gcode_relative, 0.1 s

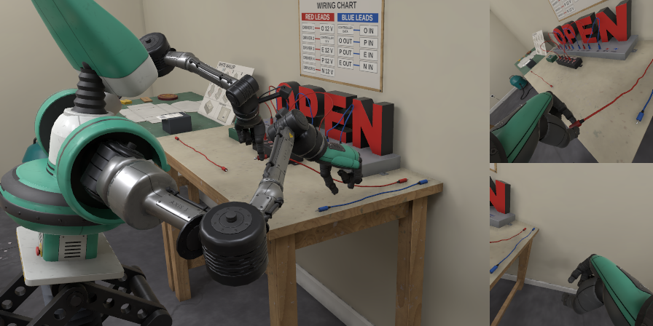R 551 -245 164, 24 19 -95, 95 -26 19, 11, tips 15 28 125, 15 65 125, 6 43 75, -10 40 66, -22 40 59. L 509 56 171, 11 -6 -99, -44 -90 0, 1, tips 15 -35 124, 16 -56 125, 6 -45 62, -10 -42 56, -22 -42 51. Base. Camera -95 -1111 578, 41 86 -31, 89 -45 -6

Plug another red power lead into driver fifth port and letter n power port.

T1 G91 G1 X5.9 Y10.9 Z-5.6 A-2.6 B0.5 C2.9 S11.5
T2 G91 G1 X-0.9 Y3.7 Z16.1 A-0.9 B-0.8 C-2.1 S0.2
